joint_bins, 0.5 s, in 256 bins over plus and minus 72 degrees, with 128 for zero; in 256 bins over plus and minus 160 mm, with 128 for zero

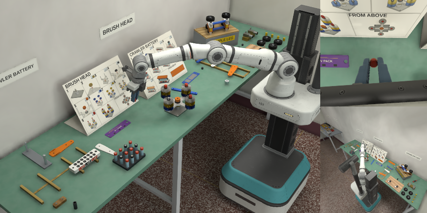R joints 41 69 32 -8 71 43, 636 -544 93, 2 -20 -98, -99 -13 0, 16. Torso joints 416. Base. Camera 1864 625 1239, -63 -51 -58, -63 78 0

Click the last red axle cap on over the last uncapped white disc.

126 95 179 130 108 111 0 128 128 128 128
